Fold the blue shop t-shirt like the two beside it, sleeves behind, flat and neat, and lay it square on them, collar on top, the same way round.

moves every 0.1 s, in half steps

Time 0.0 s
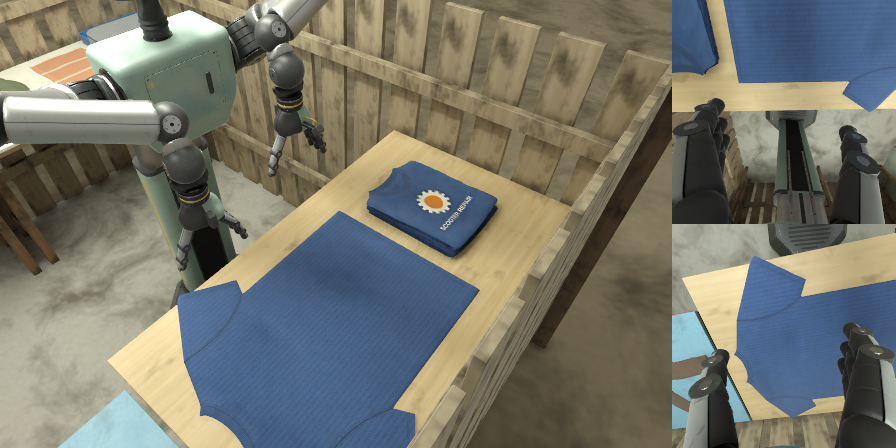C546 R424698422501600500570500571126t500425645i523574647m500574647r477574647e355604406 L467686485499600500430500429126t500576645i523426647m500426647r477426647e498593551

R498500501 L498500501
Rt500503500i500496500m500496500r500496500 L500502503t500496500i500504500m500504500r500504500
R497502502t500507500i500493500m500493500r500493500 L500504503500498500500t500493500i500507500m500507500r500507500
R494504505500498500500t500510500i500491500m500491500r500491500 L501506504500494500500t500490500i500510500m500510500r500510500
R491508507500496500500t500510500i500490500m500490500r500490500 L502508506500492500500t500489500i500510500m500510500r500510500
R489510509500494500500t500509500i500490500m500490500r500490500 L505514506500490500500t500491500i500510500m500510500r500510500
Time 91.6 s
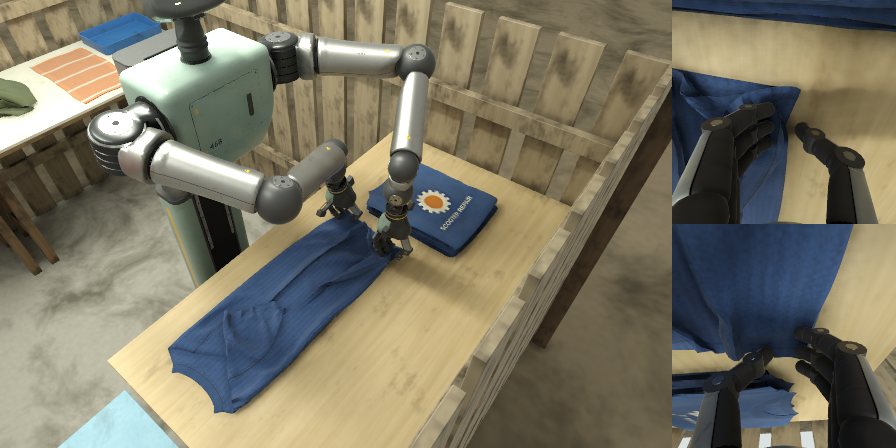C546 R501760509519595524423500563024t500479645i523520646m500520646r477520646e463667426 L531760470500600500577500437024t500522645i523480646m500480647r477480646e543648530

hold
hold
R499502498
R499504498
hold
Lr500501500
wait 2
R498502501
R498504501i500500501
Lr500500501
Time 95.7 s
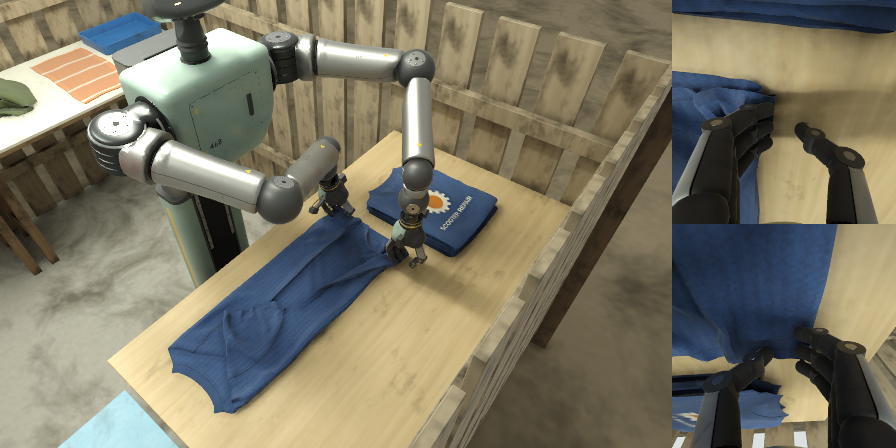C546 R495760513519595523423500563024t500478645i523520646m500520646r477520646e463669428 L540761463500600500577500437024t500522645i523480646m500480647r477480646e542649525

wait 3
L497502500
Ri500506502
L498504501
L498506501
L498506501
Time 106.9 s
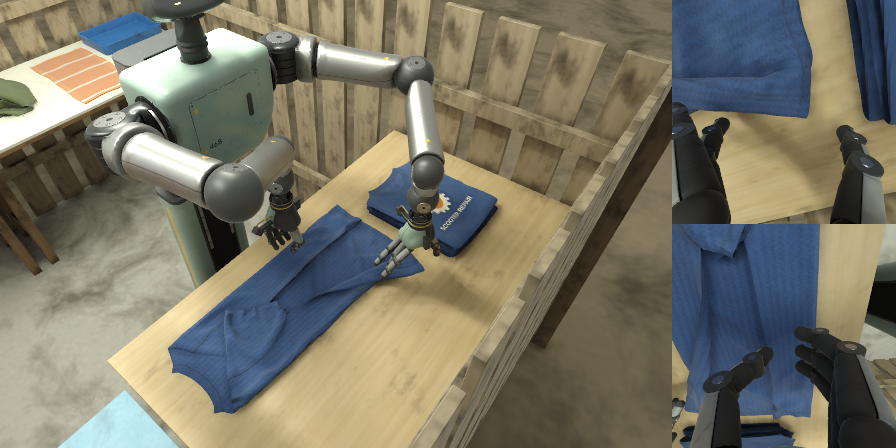C546 R459741462500600500423500563024t500478645i523520647m500520646r477520646e451636397 L544753456500600500592500539124t500572645i523398630m500430647r477398629e541652523

Lt500491500m500510500
Lt500490500m500510500
Lt500491500m500510500
Lt500493500m500510500
Lt500494500m500511500
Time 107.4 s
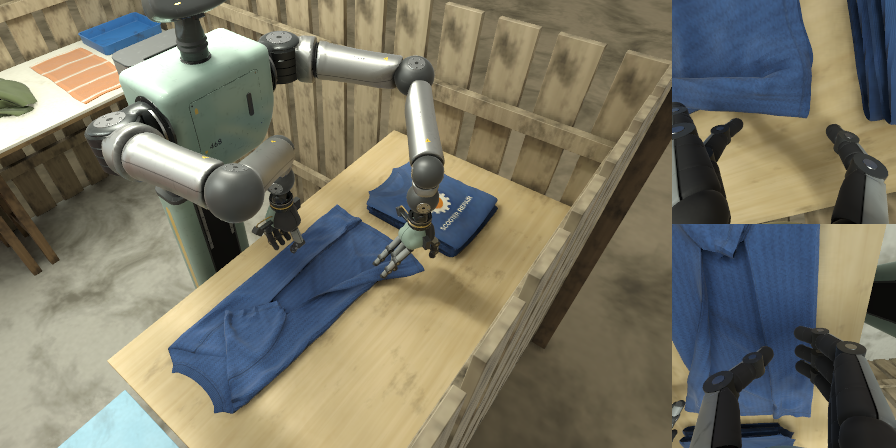C546 R459741462500600500423500563024t500478645i523520647m500520646r477520646e451636397 L544753456500600500592500539096t500559646i523398630m500446647r477398629e541652523

Lt500494499m500511499
Lt500493499m500511499
Lt500492500m500511500
Lt500492500m500511500
Lt500491500m500511500
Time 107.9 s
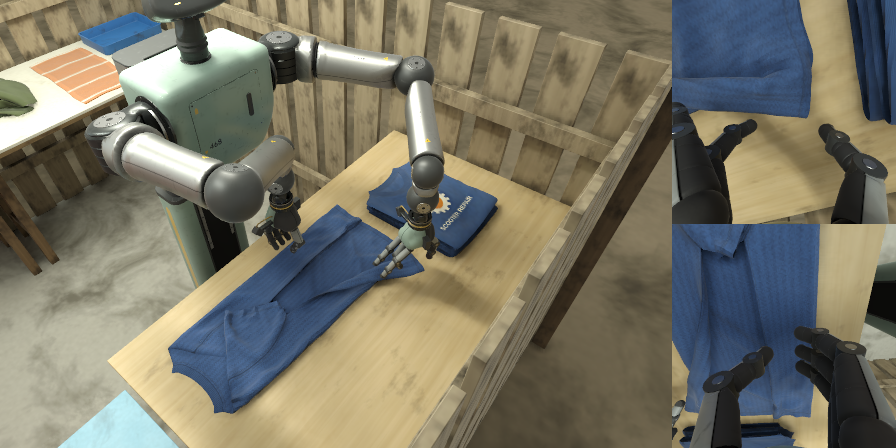C546 R459741462500600500423500563024t500478645i523520647m500520646r477520646e451636397 L544753456500600500592500539069t500549645i523398630m500463646r477398629e541652523

Lt500491500m500510500
Lt500491500m500505500
Lt500491500m500504500
Lt500491500
Lt500490500
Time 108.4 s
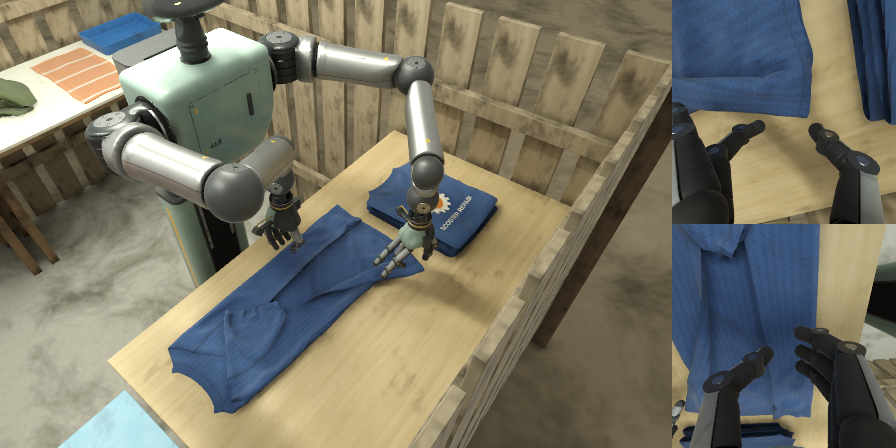C546 R459741462500600500423500563024t500478645i523520647m500520646r477520646e451636397 L544753456500600500592500539049t500537645i523398630m500470646r477398629e541652523

Lt500493499i500501501m500512498r500500501
Lt500499499i500500499m500501500
Lt500498500
Lt500498500i500498498m500495501r500501500
Li500498498
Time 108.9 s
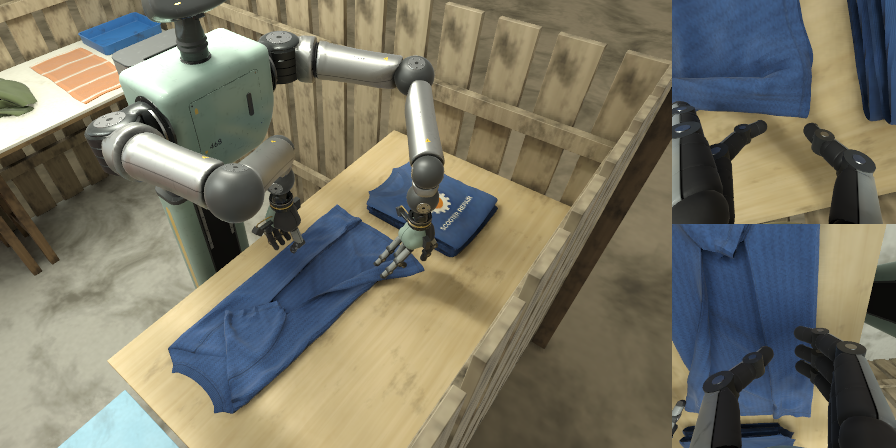C546 R459741462500600500423500563024t500478645i523520647m500520646r477520646e451636397 L544753456500600500592500539042t500532645i523400632m500472646r477399630e541652523

Lr500499499
Li500496496r500498498
Li500496496
L496500501r500496496
L496502501r500496496
Lr500497498
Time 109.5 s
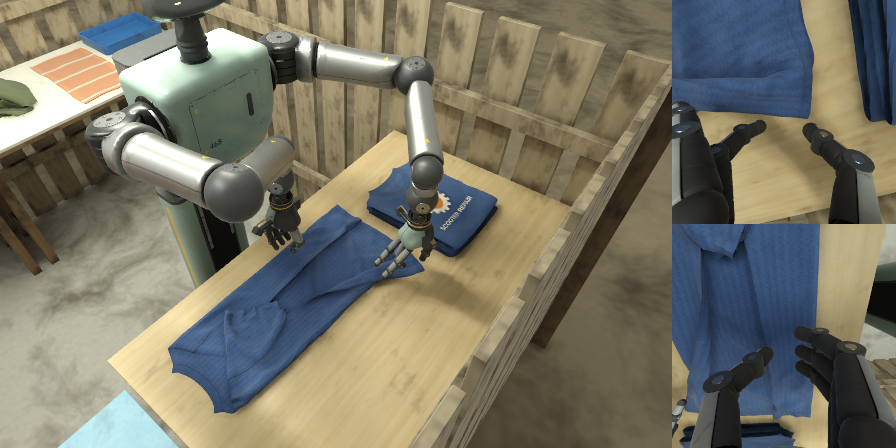C546 R459741462500600500423500563024t500478645i523520647m500520646r477520646e451636397 L544754456500600500592500539042t500531645i523401632m500472647r477400632e541653523

L498502501498500501500
L497504500r500497497
L496504501r500498498
L497504502500502500500
L497504502
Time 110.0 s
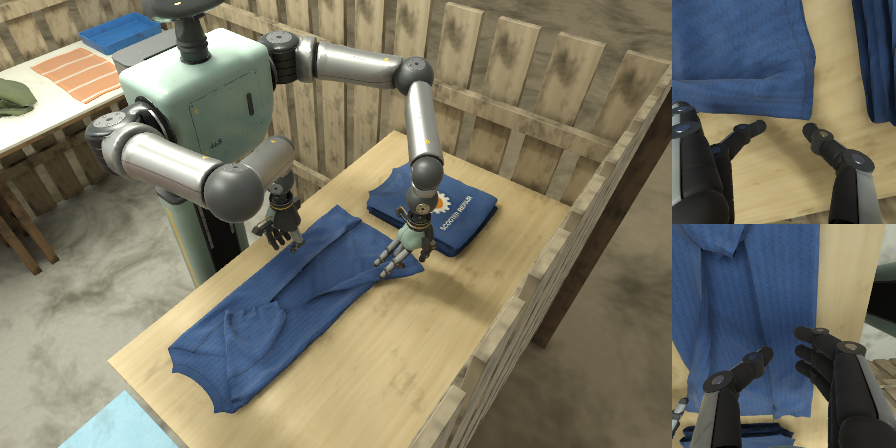C546 R459741462500600500423500563024t500478645i523520647m500520646r477520646e451636397 L543755456499600500592501538042t500531645i523401632m500472647r477397629e541653524

L498506501
L497506500
L496506501
L496506501498500501500
L498508501
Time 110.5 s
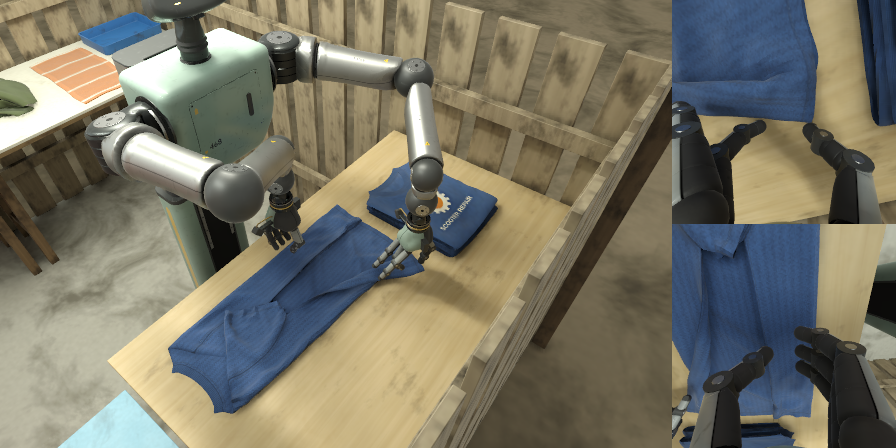C546 R459741462500600500423500563024t500478645i523520647m500520646r477520646e451636397 L543756456498600499592502538042t500531645i523401632m500472647r477397629e541654524

L498508501
L497508500500502500500
L497508500
L497508500
L498506501
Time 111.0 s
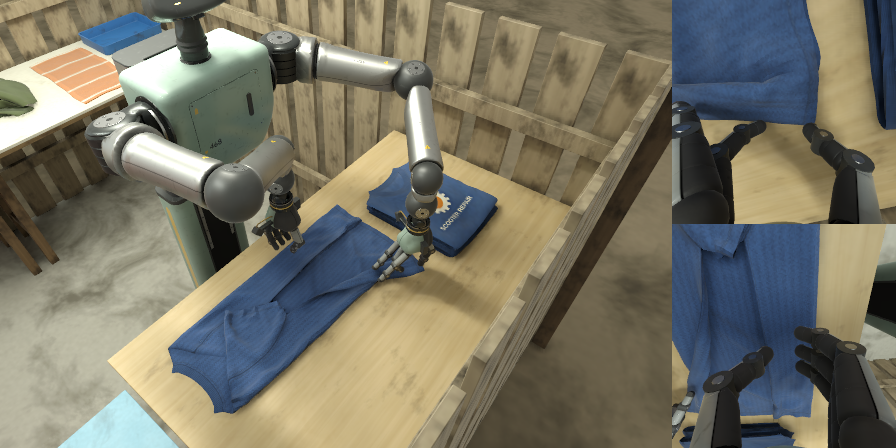C546 R459741462500600500423500563024t500478645i523520647m500520646r477520646e451636397 L543759456498600499593502537042t500531645i523401632m500472647r477397629e541655523

L498506501
L498508501
L497508500
L497510500
L498510501
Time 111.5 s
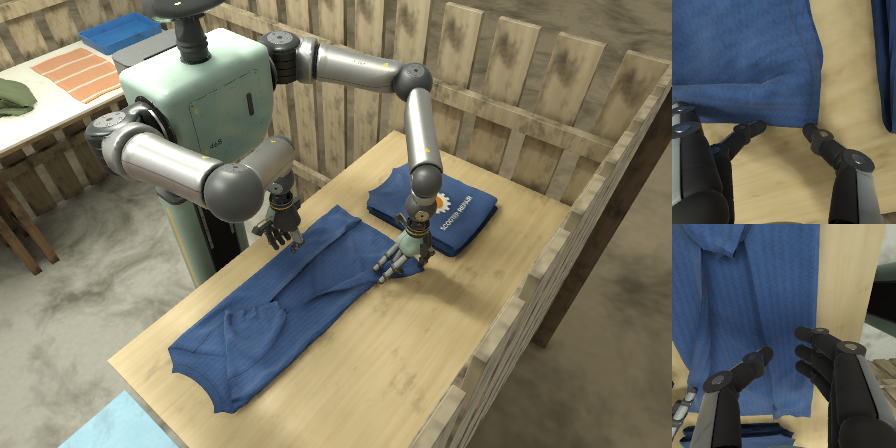C546 R459741462500600500423500563024t500478645i523520647m500520646r477520646e451636397 L543761456498600499593502537042t500531645i523401632m500472647r477397629e541657523

L498508501
L498506501
L497506500
L497506500
hold
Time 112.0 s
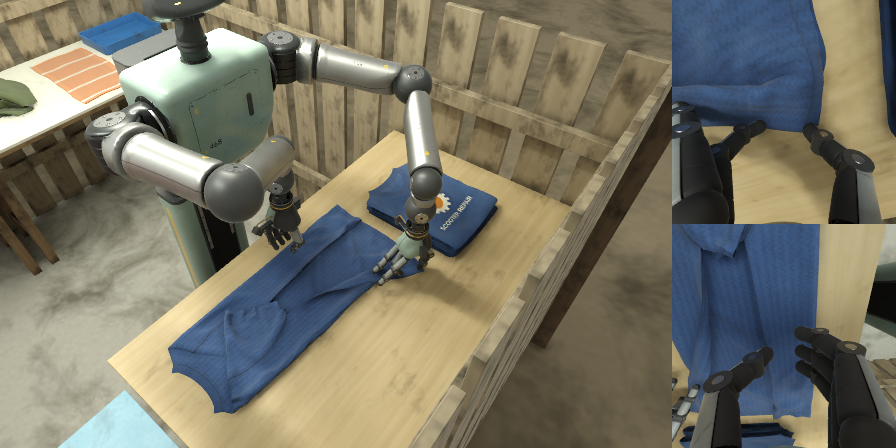C546 R459741462500600500423500563024t500478645i523520647m500520646r477520646e451636397 L543763456498600499593502537042t500531645i523401632m500472647r477397629e541658522

L498502501
hold
hold
Lt500499500
hold
hold
L498502501
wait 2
L496502501t500498500i500497497m500502500
L494504499t500495500m500505500
L492502499500500503500
L490502497t500495500m500505500
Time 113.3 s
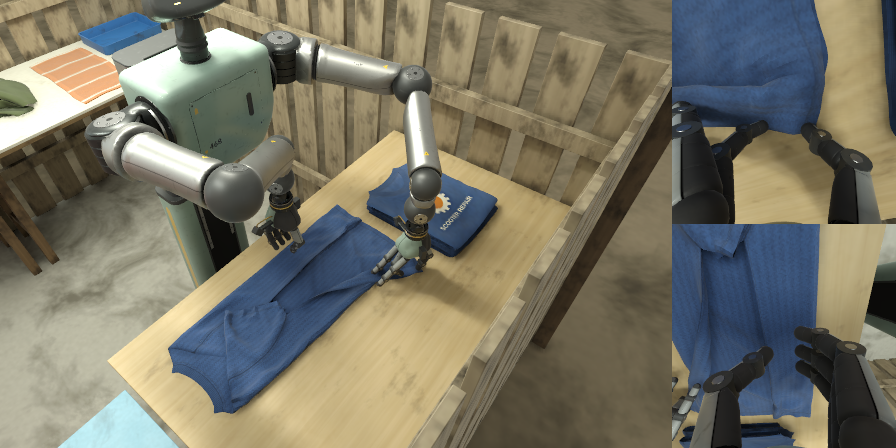C546 R459741462500600500423500563024t500478645i523520647m500520646r477520646e451636397 L542763456498600499593502537036t500528645i523402633m500475647r477397629e541658522

L493504498t500495500i500496496m500505500
L492504499500500500500m500505500
L492504499t500496500m500505500
L492504499t500496500m500505500
L492502499t500496500m500505500
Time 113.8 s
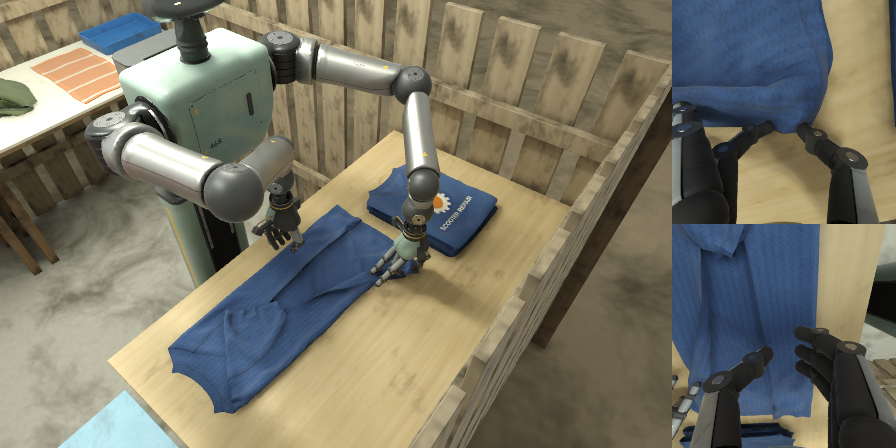C546 R459741462500600500423500563024t500478645i523520647m500520646r477520646e451636397 L541763456498600499593502537025t500524645i523402633m500481647r477397629e541658522

L490502497t500496500m500505500
Lt500496500m500505500
L493504498t500496500m500505500
L492504499t500496501m500505500
L490502497t500496501m500505500
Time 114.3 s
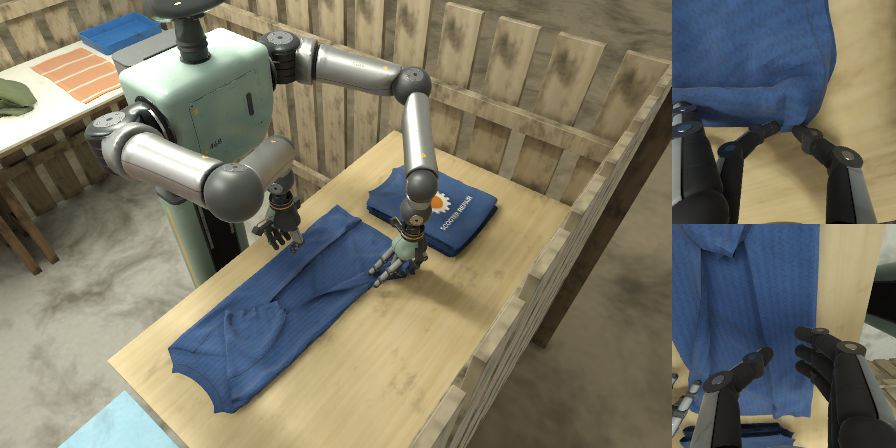C546 R459741462500600500423500563024t500478645i523520647m500520646r477520646e451636397 L539763455498600499593502537012t500518645i523402633m500488647r477397629e540659521

L490504497t500496501m500505500
Lt500495500m500506500
Lt500499500m500506500
L494504499m500506500
Lm500507499
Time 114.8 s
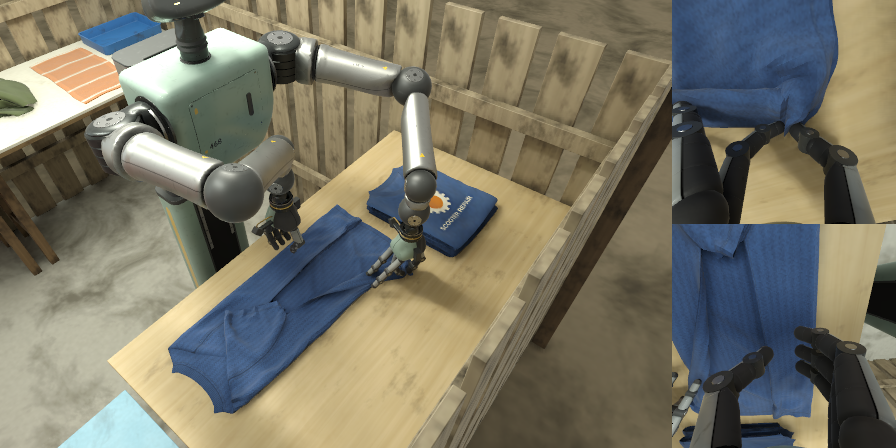C546 R459741462500600500423500563024t500478645i523520647m500520646r477520646e451636397 L538763455498600499593502537004t500516645i523402633m500494648r477397629e540659521

Lt500487495i500497497m500518490r500503502
Lt500475488i500499500m500532477r500506505
Lt500467482i500503502m500540466r500506505
Lt500469482i500505504r500506505
Li500506505r500506505
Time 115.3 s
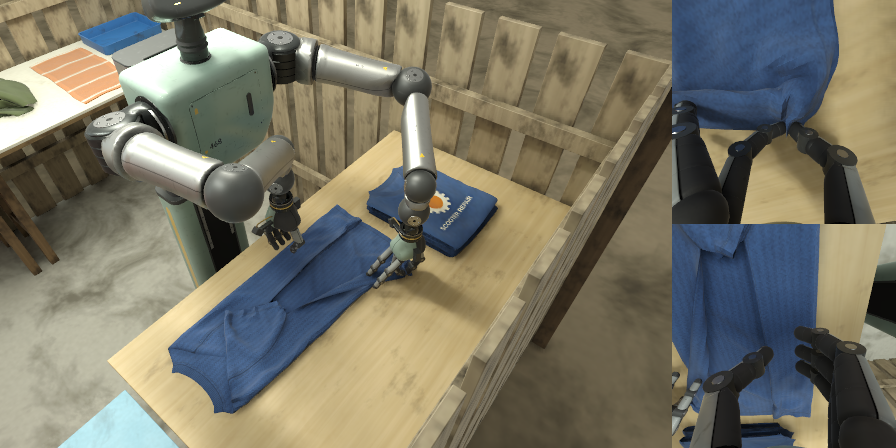C546 R459741462500600500423500563024t500478645i523520647m500520646r477520646e451636397 L538763455498600499593502537000t500514645i523404635m500496647r477404634e540659521

Li500507505r500507505
Li500505503r500507504
L497500502i500504502r500507504
L495498504497498500500i500505503r500507504
L497494505i500507504r500507504
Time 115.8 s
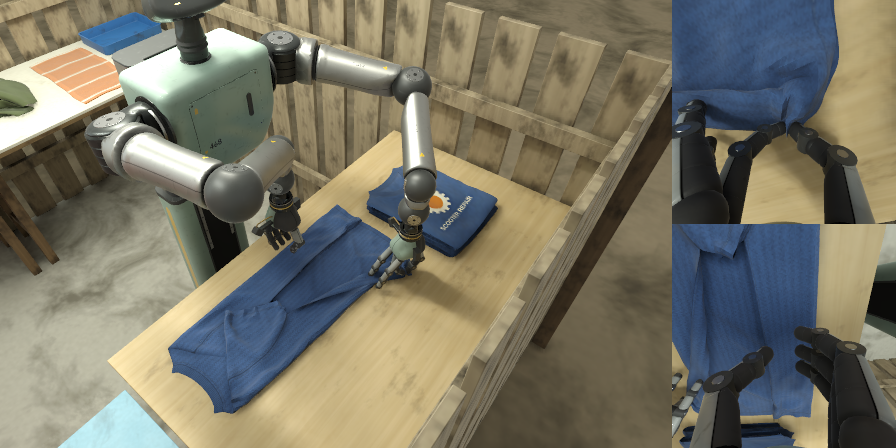C546 R459741461500600500423500563024t500478645i523520647m500520646r477520646e451636397 L538763455498600498593503538000t500514645i523411640m500496647r477414641e541659522

L498490507499496498500i500507504r500507504
L498488507498494497500r500506503
L496486508496494498500i500504502
L495484509496496498500
L494482512496494498500i500503501
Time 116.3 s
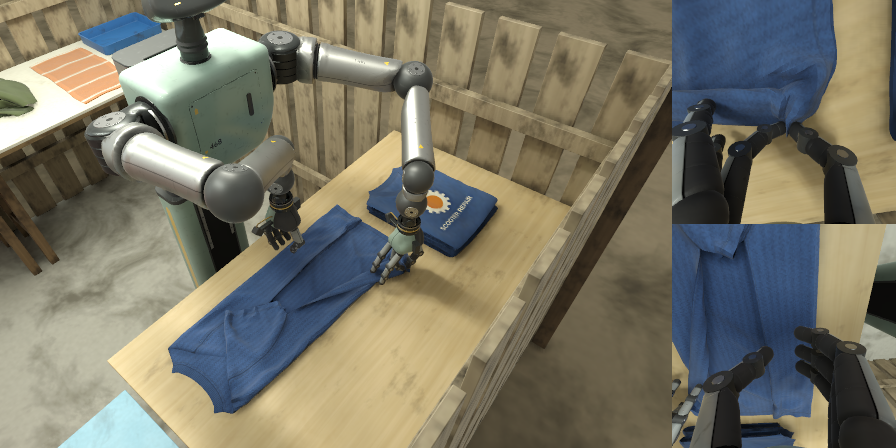C546 R459741462500600500423500563024t500478645i523520647m500520646r477520646e451636397 L538759457499600496591502542000t500514645i523419644m500496647r477421645e542657527

L493482513495492497500r500501500
L492480516492492496500i500502501
L489478519491492495500i500502501e505486539
L488476524491490495500
L487476525489488493500
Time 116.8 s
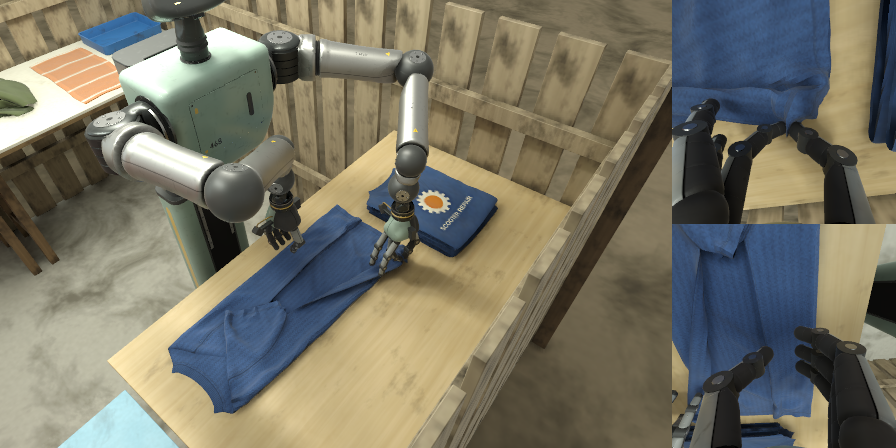C546 R459741462500600500423500563024t500478645i523520647m500520646r477520646e451636397 L536754461504599489587502549000t500514645i523422645m500497647r477423645e543654537

L487476525487488493500
L484478528487488493500
L481486528488488494500
L480492526489488493500
L480500526487488493500
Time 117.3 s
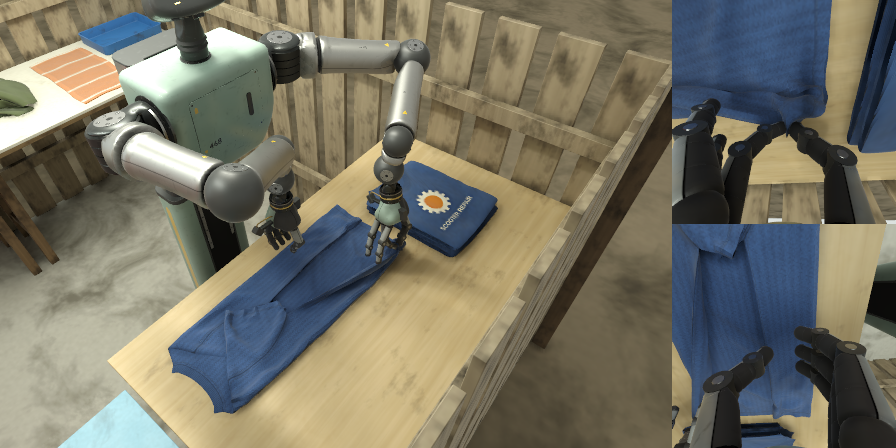C546 R459741462500600500423500563024t500478645i523520647m500520646r477520646e451636397 L532749468513597478581502559000t500514645i523422645m500497647r477423645e542654550

L478504527487488493500
L478508530488490494500
L478510527486490495500
L478512524486490495500
L479510522488490494500
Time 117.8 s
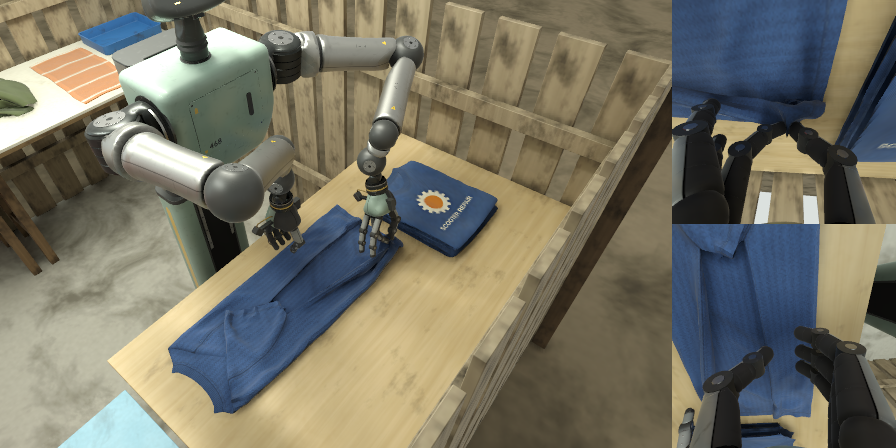C546 R459741462500600500423500563024t500478645i523520647m500520646r477520646e451636397 L526751475521592468575506566000t500514645i523422645m500497647r477423645e540658563

L478512520489492496500
L479512519489494496500
L481512518492494496500
L481514515493496498500
L484516512493496498500
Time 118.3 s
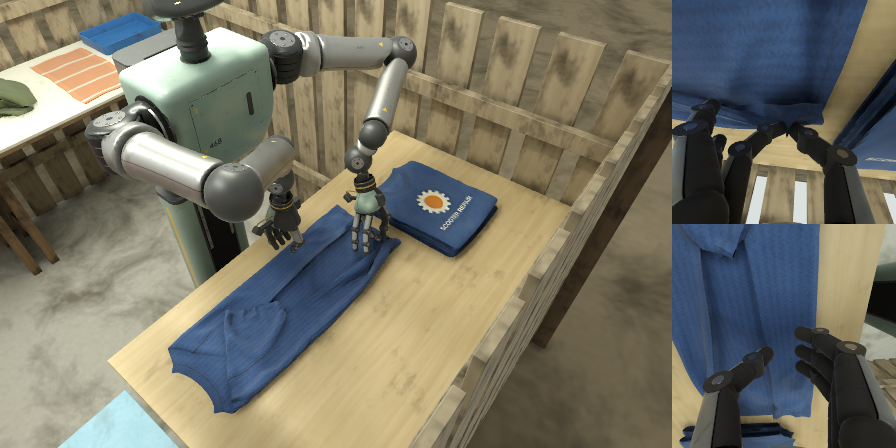C546 R459741462500600500423500563024t500478645i523520647m500520646r477520646e451636397 L522754480526589462571509570000t500514645i523422645m500497647r477423645e536662571

L486514511493496498500e493504521
L486512511494496499500e492504516
L487510510496496498500
L491510507496498498500
L492508506496498498500
